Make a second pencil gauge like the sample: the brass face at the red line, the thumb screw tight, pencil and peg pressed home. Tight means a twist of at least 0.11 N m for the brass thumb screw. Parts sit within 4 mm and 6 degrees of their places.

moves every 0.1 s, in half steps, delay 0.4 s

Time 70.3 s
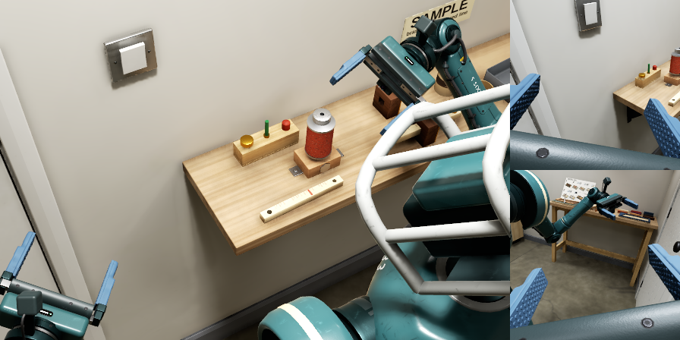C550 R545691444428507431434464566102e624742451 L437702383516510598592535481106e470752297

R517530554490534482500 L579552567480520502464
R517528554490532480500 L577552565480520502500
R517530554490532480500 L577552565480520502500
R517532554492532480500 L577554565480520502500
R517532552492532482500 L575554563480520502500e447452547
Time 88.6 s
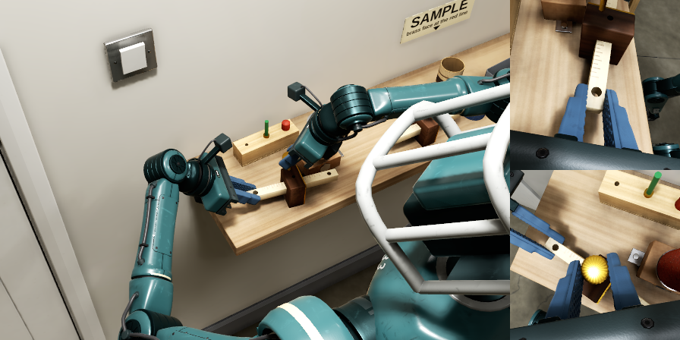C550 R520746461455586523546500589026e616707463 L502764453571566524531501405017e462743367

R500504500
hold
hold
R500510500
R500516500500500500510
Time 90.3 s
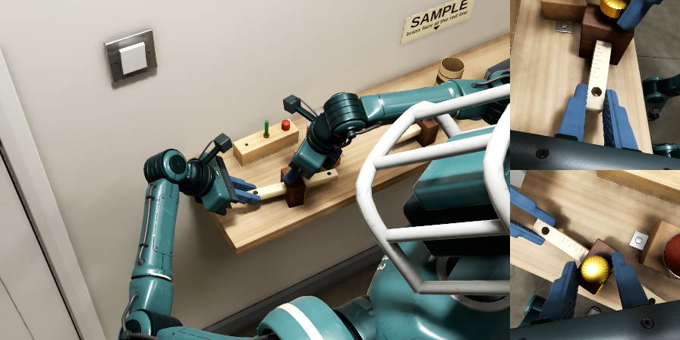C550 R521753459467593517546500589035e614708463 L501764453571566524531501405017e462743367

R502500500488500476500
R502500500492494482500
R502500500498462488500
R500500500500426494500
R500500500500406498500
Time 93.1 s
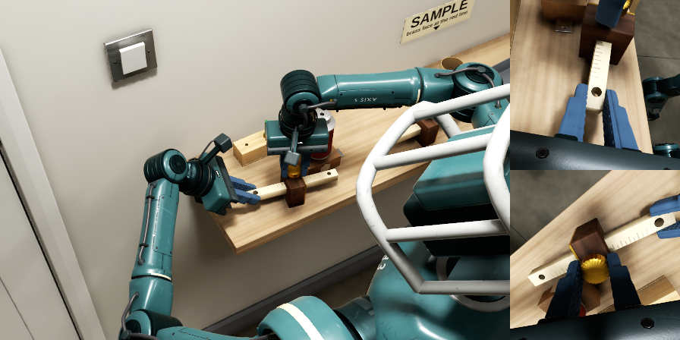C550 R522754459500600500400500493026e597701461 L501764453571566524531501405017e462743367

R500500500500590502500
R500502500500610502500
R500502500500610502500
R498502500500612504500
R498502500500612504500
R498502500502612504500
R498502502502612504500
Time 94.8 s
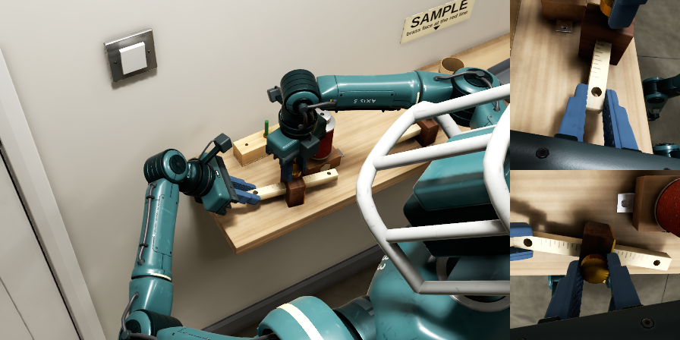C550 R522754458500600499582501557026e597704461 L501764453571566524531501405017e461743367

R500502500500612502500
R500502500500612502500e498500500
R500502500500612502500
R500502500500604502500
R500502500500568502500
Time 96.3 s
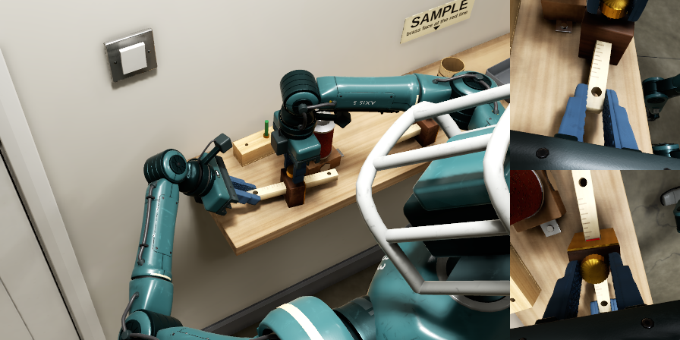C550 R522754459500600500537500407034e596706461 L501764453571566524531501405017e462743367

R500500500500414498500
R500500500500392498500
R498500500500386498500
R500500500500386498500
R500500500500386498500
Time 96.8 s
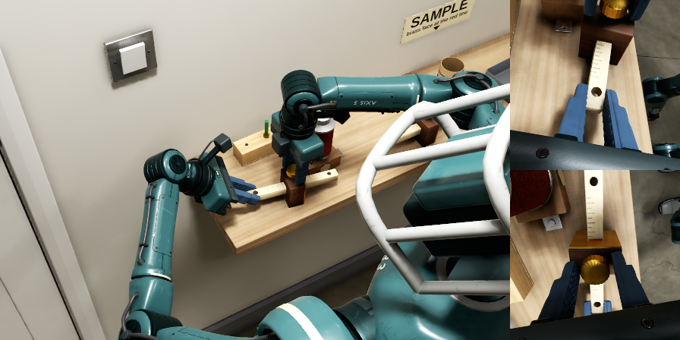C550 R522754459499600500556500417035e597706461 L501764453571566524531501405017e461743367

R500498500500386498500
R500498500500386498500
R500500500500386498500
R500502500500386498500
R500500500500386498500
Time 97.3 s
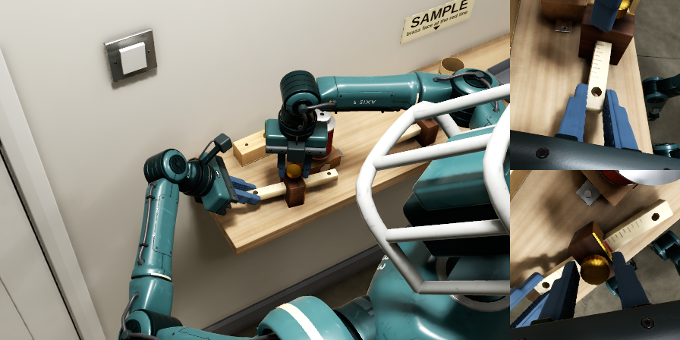C550 R522754459500600500600500504035e596704461 L501764453571566524531501405017e461743367

R500500500500386498500
R500500500500386498500
R500500500498386498500
R500500500498386498500
R500500500500386498500
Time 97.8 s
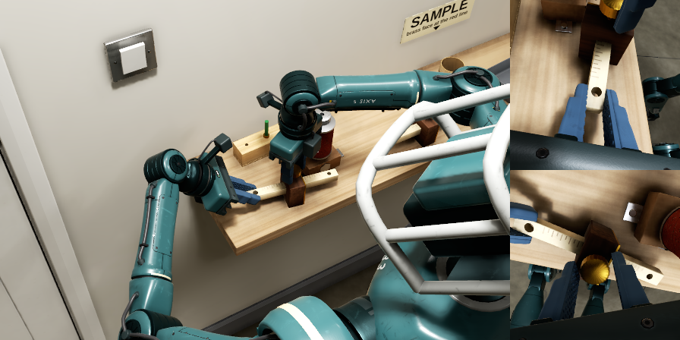C550 R522754459500600500549500587035e596703461 L501764453571566524531501405017e462743367

R500500500500386498500
R500500500500386498500
R500500500500388498500
R500500500500386498500
R500500500498386498500
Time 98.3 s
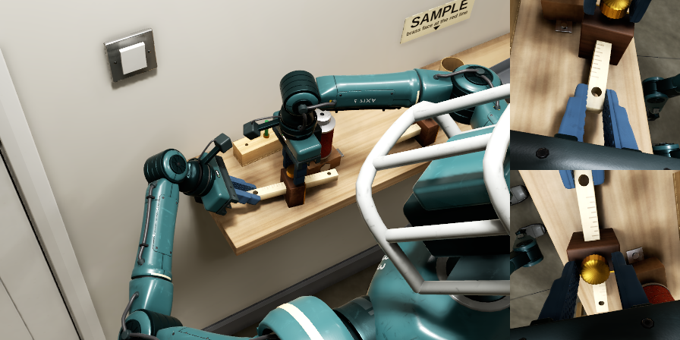C550 R522754459500600500451500587035e596702461 L501764453571566524531501405017e462743367

R500500500498386498500
R500500502500386498500
R500500500500386498500
R500500500500386498500
R500500500500386498500
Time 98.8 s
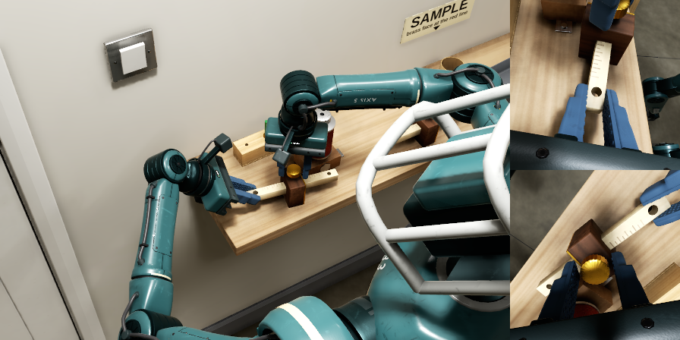C550 R522754458500600500401500514035e597701461 L501764453571566524531501405017e462743367

R500500500500386498500
R500500500500394498500
R500500500500430498500
hold
R500500500500496500500
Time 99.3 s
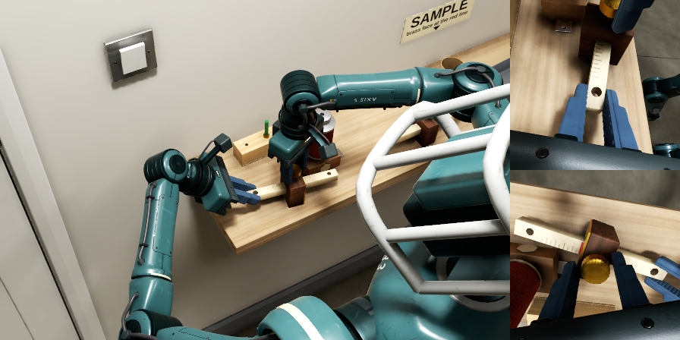C550 R522754459500600500444500417035e597701461 L501764453571566524531501405017e462743367

R500500500500500500465
hold
hold
hold
R500500500500508500500
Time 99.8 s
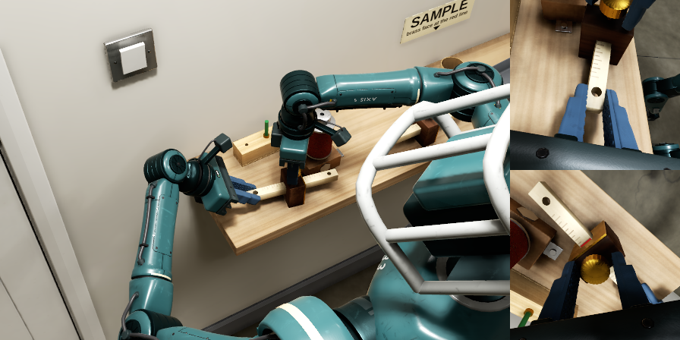C550 R522754459500600500482500402035e597701461 L501764453571566524531501405017e462743367

R500500500500546502500
R500500500500588502500
R500500500500610502500
R500500500500614502500
R500500500500614502500
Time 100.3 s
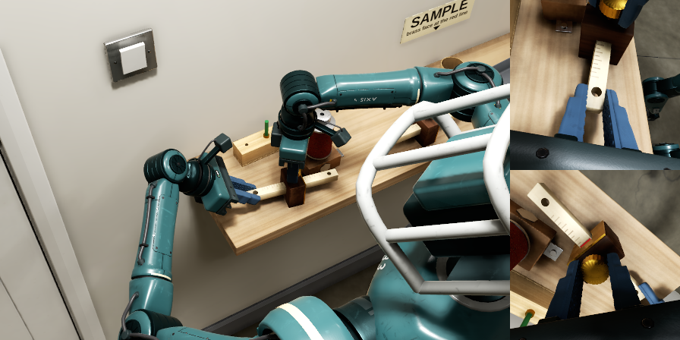C550 R522754459500600500477500403027e597701461 L501764453571566524531501405017e462743367

R498500500500614504500
R498500500502614504500
R498500500502614502500
R500500502500614502500
R500500502500614504500
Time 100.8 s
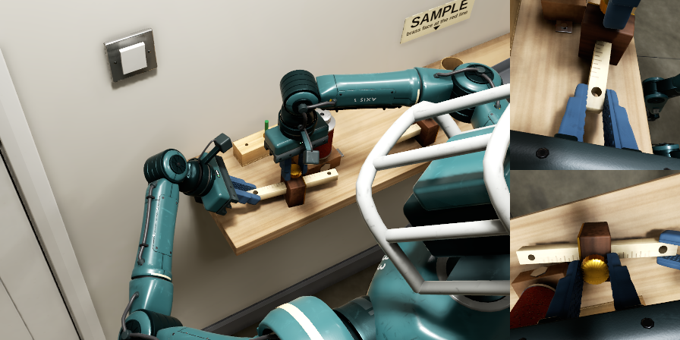C550 R522754458500600499407500464027e597701461 L502764453571566524531501405017e462743367

R500500502502614504500
R500500502502614502500
R500502502502614502500
R500502502502616502500
R500502502502616502500
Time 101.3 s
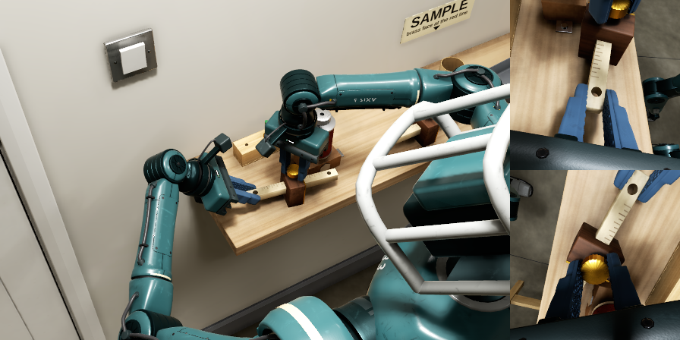C550 R522754458500600499420501560026e597702461 L501764453571566524531501405017e461743367

R500502502502614502500
R500502502502614502500
R500502502502614500500
R500502502502614500500
R500502502502614500500
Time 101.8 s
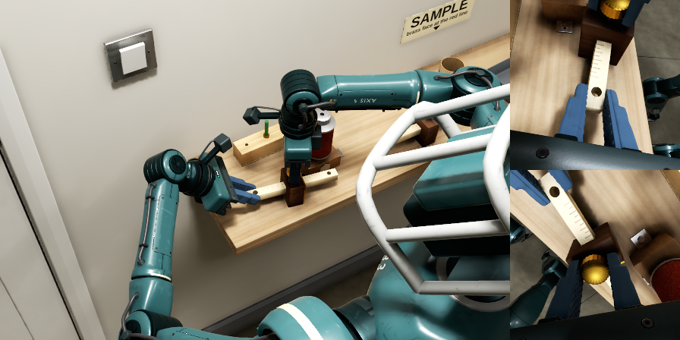C550 R522754458500600499510501599026e597703461 L501764453571566524531501405017e461743367

R502502500502614500500
R502502500502614500500
R500502500502614500500e500494500
R500502500502614500500
R500502500500614500500
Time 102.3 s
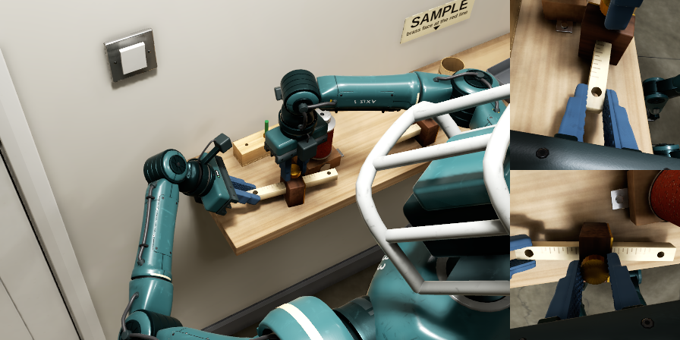C550 R522754459499600499590501543026e597704461 L501764453571566524531501405017e461743367

R500502500500614502500
R500502500500614502500
R500502500500606500500
R500502500500568500500
R500500500500528500500
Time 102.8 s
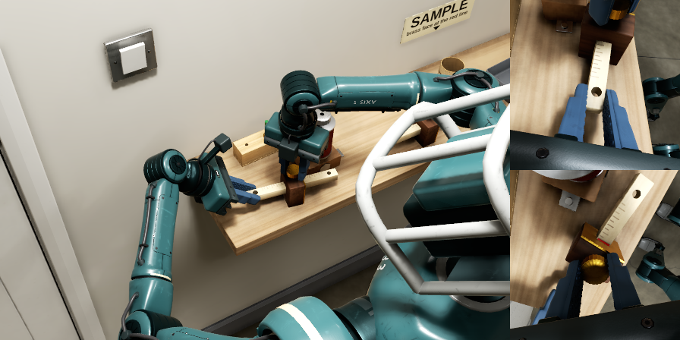C550 R522754459499600500584500446026e597704461 L501764453571566524531501405017e461743367

hold
hold
R500500500500500500510
R500500500500500500509
hold
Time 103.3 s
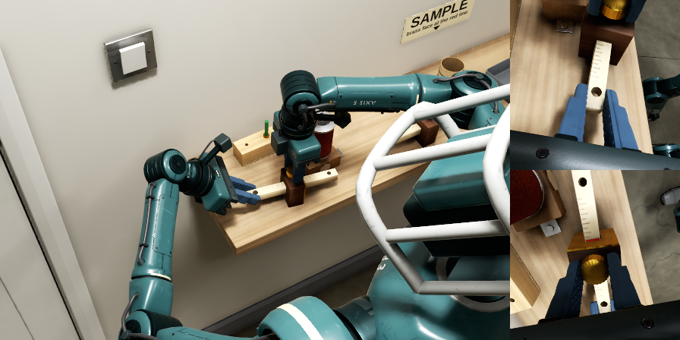C550 R522754459500600499537500407026e596705461 L501764453571566524531501405017e461743367

hold
R500500500502492500500
R500500500500454500500
R500500500500414498500
R500500500500392498500
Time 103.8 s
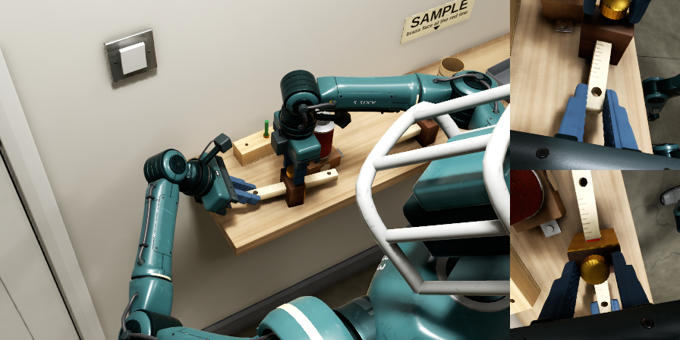C550 R522754459500600499537500407035e596705461 L501764453571566524531501405017e461743367

R500500498500386498500
R500500500500386498500
R500500500500386498500
R500500500500386498500
R500500500500386498500
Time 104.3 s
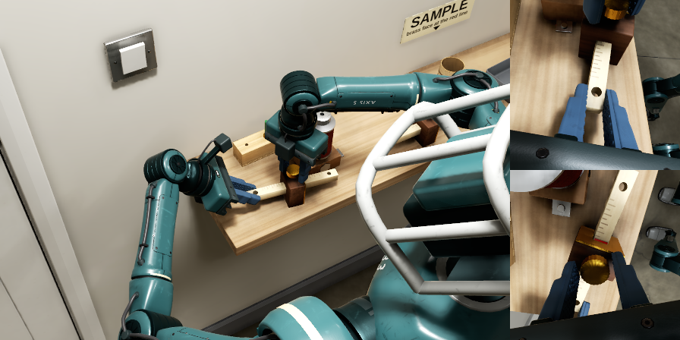C550 R522754459500600500584500445035e596705461 L501764453571566524531501405017e461743367

R500500500500386498500
R500500500500386498500
R500500500500386498500
R500500500500386498500
R500500500498386498500
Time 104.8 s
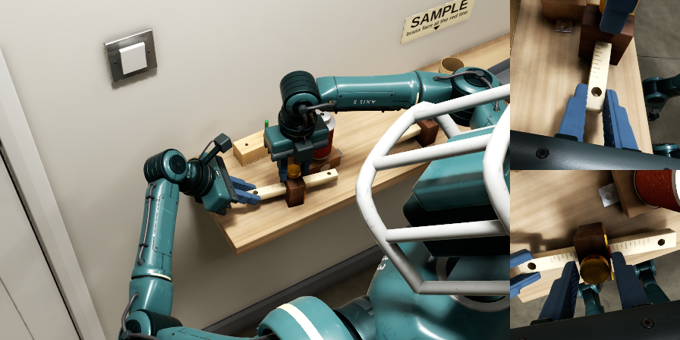C550 R522754459500600500590500543035e596704461 L501764453571566524531501405017e461743367

R500500500498386498500
R500500500500386498500
R500500500500386498500
R500500500500386498500
R500500500500386498500
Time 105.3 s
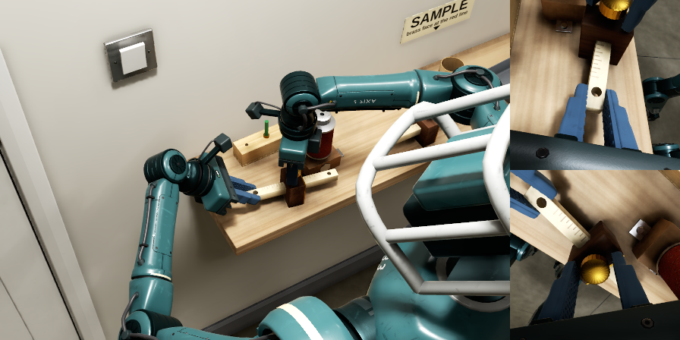C550 R522755459500600500511500599035e596703461 L501764453571566524531501405017e461743367

R500500500500386498500
R500500500498386498500
R500500500498386498500
R500500500500386498500
R500500500500386498500
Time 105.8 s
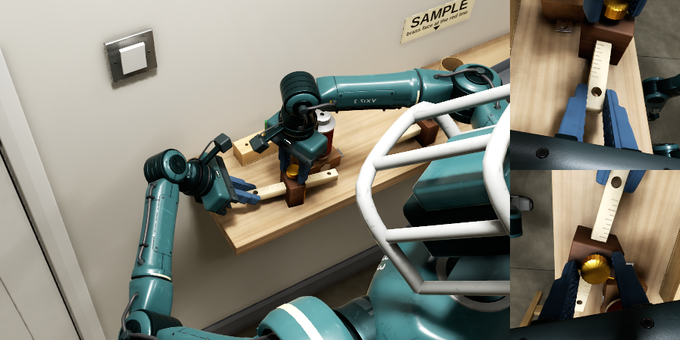C550 R522754459500600500421500561035e597702461 L501764453571566524531501405017e461743367

R500500500500386498500
R500500500500388498500
R500500500500386498500
R500500500500386498500
R500500500500394498500
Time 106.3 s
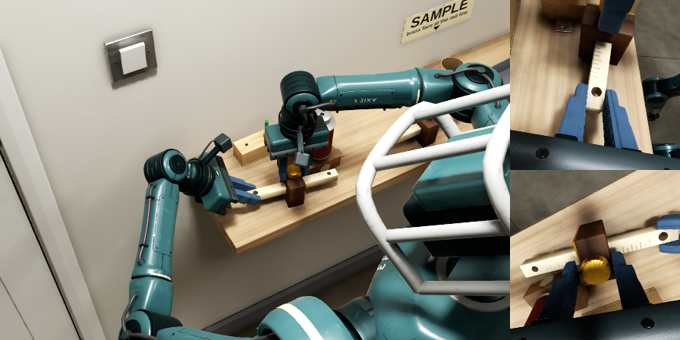C550 R522754459500600500407500464035e597701461 L501764453571566524531501405017e461743367

R500500500500430498500
hold
hold
R500500500500500500465
hold
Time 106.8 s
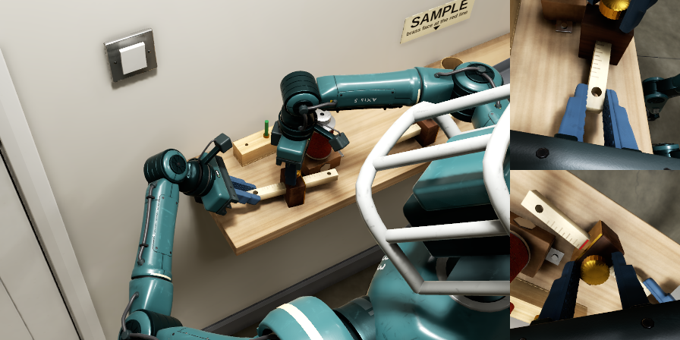C550 R522755458500600500470500405035e597701461 L501764453571566524531501405017e461743367

hold
hold
R500500500500508500500
R500500500500546502500
R500500500500588502500
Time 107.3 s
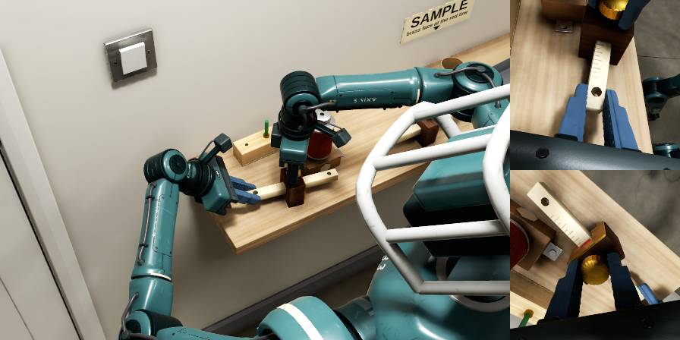C550 R522755459500600500482500402027e597701461 L501764453571566524531501405017e461743367

R500500500500608502500
R500500500500614502500
R500500500500614502500
R500500502500614504500
R498500502502614504500
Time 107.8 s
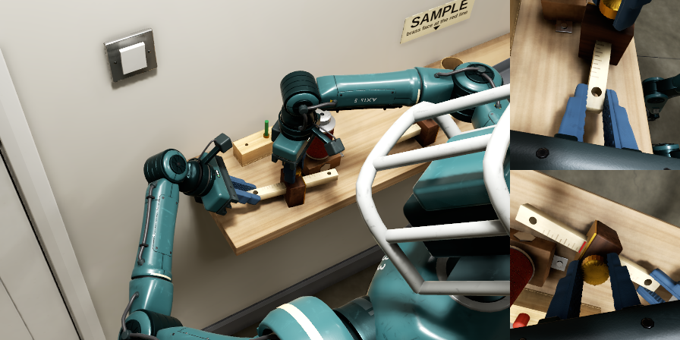C550 R522755459500600500452500412026e597701461 L502764453571566524531501405017e461743367

R498500502502614502500
R498500500502614502500
R500500500502616502500
R500500500502616504500
R500500500500614504500
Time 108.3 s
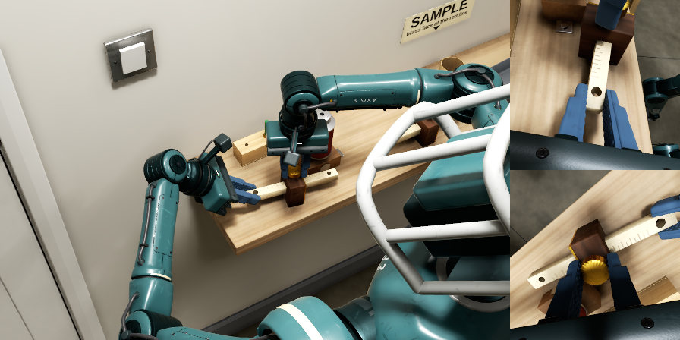C550 R522755459500600500400500504026e597702461 L501764453571566524531501405017e461743367

R500500502500614504500
R500502502502614502500
R500502502502614502500
R500502502502614502500
R500502502502614502500
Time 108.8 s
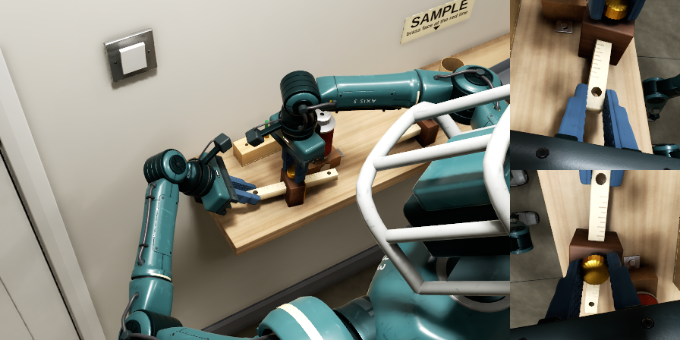C550 R522754458500600499452501587026e597703461 L501764453571566524531501405017e461743367

R500502502502616502500
R500502502502616502500
R500502502502614500500
R500500500502614500500
R500500500502614500500
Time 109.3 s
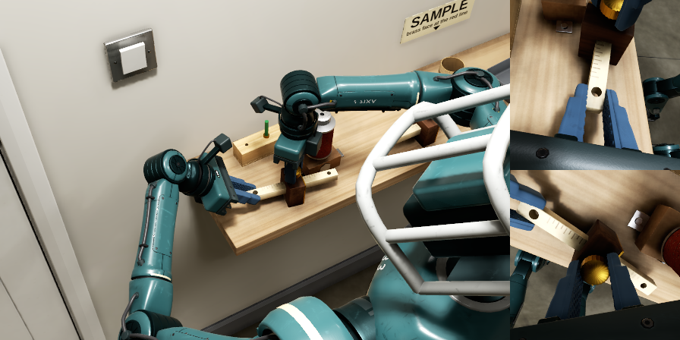C550 R522755458500600499549501587026e597704461 L501764453571566524531501405017e461743367

R500502500502614500500
R500502500502614500500e502496500
R500502500500614502500
R500502500500614502500
R500502500500614502500
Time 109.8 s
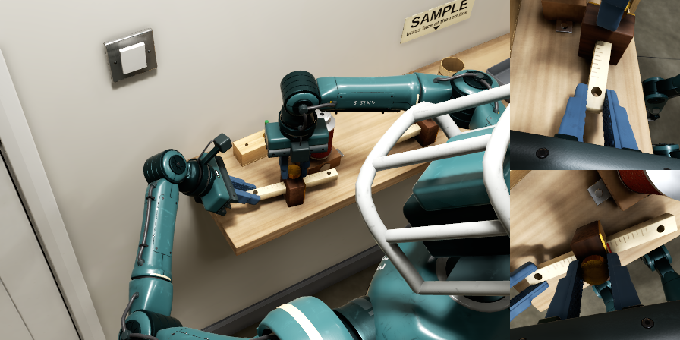C550 R522755459499600499600501503026e597705461 L501764453571566524531501405017e461743367

R500500500500608500500
R500500500500568500500
R500500500500528500500
hold
hold
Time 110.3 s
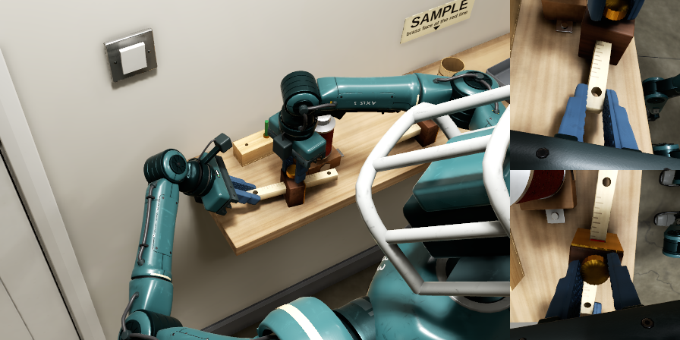C550 R522755459499600500563500422026e597705461 L501764453571566524531501405017e461744367

R500500500500498500510
R500500500500500500509
R500500500500500500500
hold
R500500500500492500500
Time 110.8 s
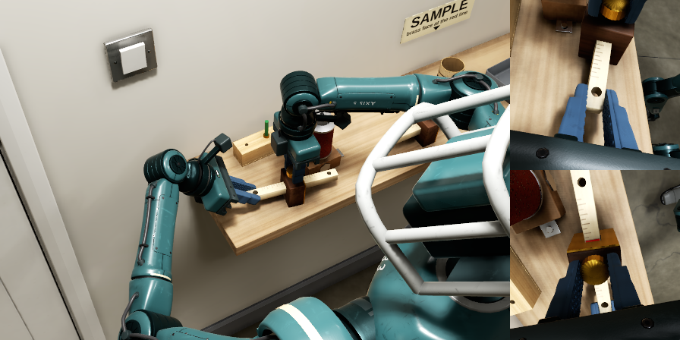C550 R522755459500600500536500407026e596706461 L501764453571566524531501405017e461744367

R500500500500454500500
R500500500500414498500
R500500500500390498500
R500500500500386498500
R500500500500386498500
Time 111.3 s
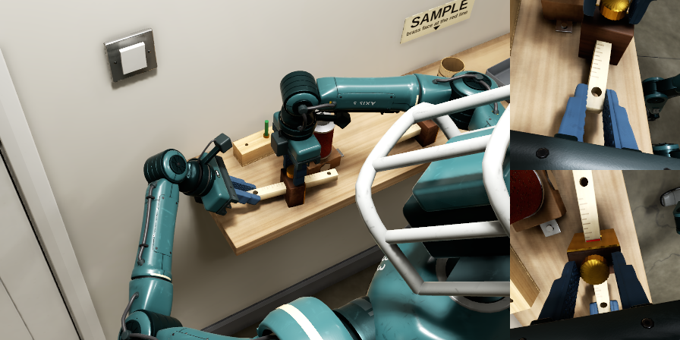C550 R522755459500600499541500409035e596706461 L501764453571566524531501405017e461744367

R500500500500386498500
R500500500500386500500
R500500500500386500500
R500500500500386498500
R500500500500386498500
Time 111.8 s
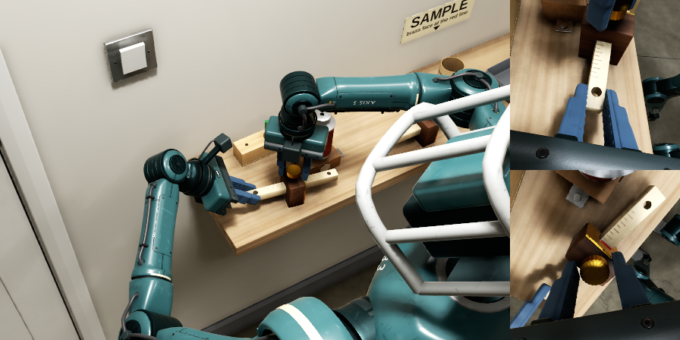C550 R522755459500600500598500483035e596705461 L501764453571566524531501405017e461744367

R500500500500386498500
R500500500500386498500
R500500500500386498500
R500500500500386498500
R500500500500386498500
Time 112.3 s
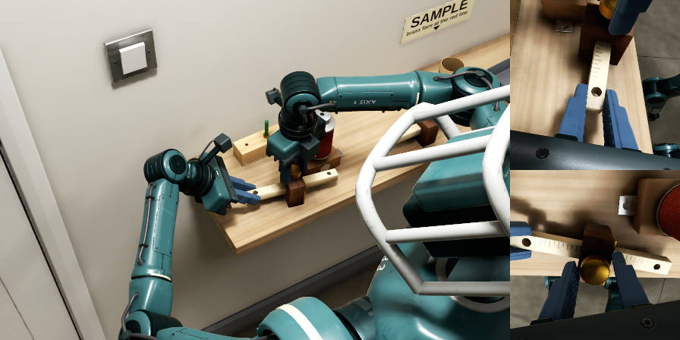C550 R522755459500600500566501575035e597704461 L501764453571566524531501405017e461744367

R500500500500386498500
R500500500500386498500
R500500500500386498500
R500500500500386498500
R500500500500386498500
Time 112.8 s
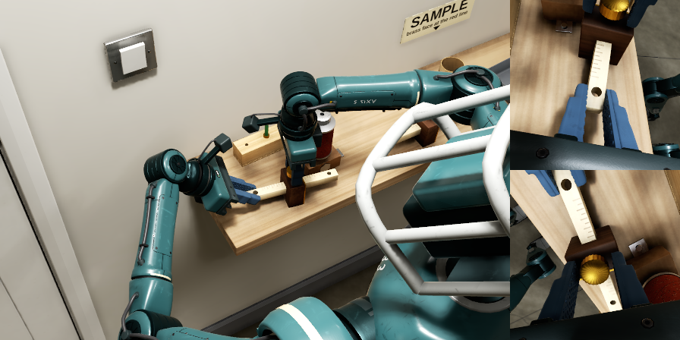C550 R522755459500600500470500595035e597703461 L501764453571566524531501405017e461744367

R500500500500386498500
R500500500500384498500
R500500500500386498500
R500500500500386498500
R500500500500386496500
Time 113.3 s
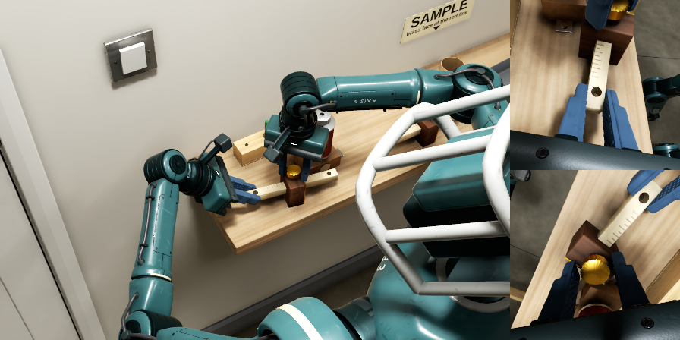C550 R522755459499600500403499525035e597702461 L501764453571566524531501405017e461744367

R500500500500386496500
R500500500500386498500
R500500500500392498500
R500500500500432498500
R500500500500474500500
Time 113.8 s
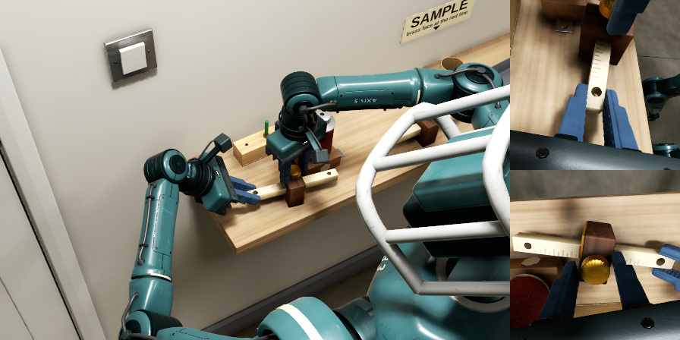C550 R522755459500600500428500430035e597701461 L501764453571566524531501405017e461744367

R500500500500496500500
R500500500500500500465
hold
hold
hold
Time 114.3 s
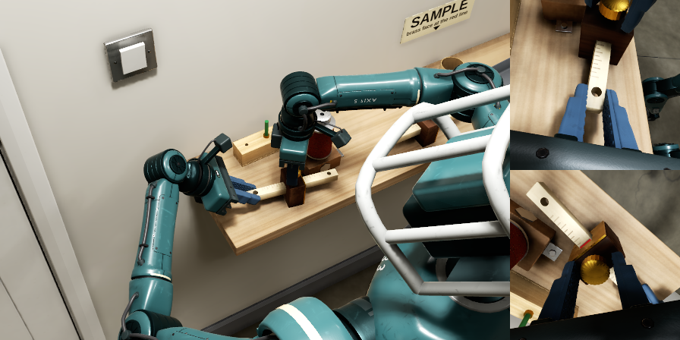C550 R522755459499600500482500402035e597701461 L501764453571566524531501405017e461744367

R500500500500508500500
R500500500500546500500
R500500500500586502500
R500500500500608502500
R500500500500614502500
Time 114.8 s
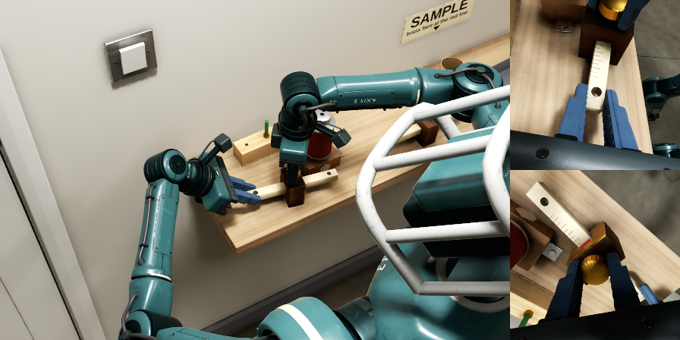C550 R522755459500600500481500402026e597701461 L501764453571566524531501405017e461744367

R500500500500614502500
R500500500500614504500
R500500500502614504500
R498500500502614502500
R498500500500614502500
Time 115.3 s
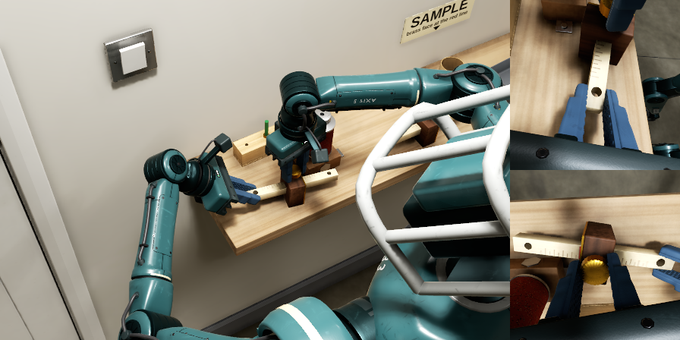C550 R522755459500600500416500446026e596702461 L501764453571566524531501405017e461744367

R498500502500614504500
R500500502502614504500
R500500502502616504500
R500500502502614502500
R500500502502614502500
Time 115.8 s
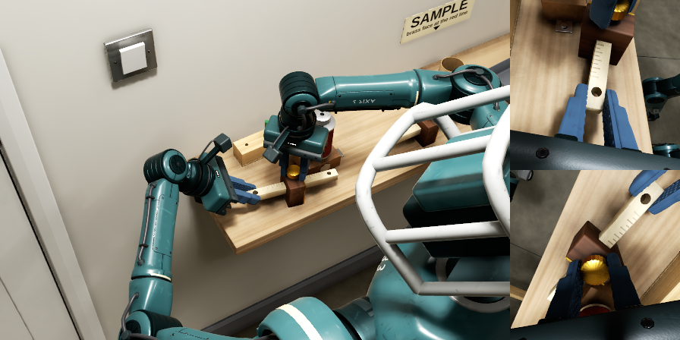C550 R522755458500600499410501543026e596702461 L501764453571566524531501405017e461744367

R500502502502614502500
R500500502502614502500
R500502502502614502500
R500502500502614502500
R500502500502614502500
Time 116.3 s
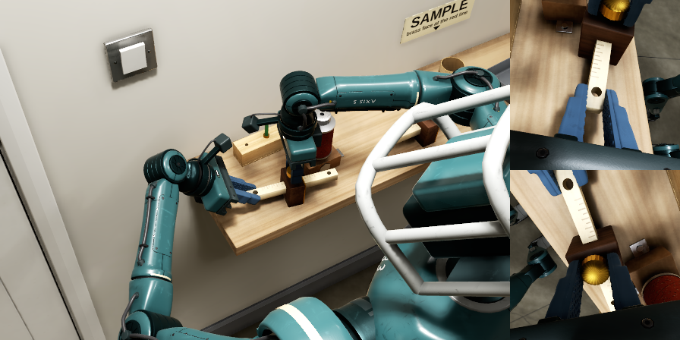C550 R522755458500600499490501599026e596703461 L501764454571566524531501405017e461744367

R500502500502614500500
R500502500500614500500e500494500
R500502500500614500500
R500502500500614502500
R502502500502614500500
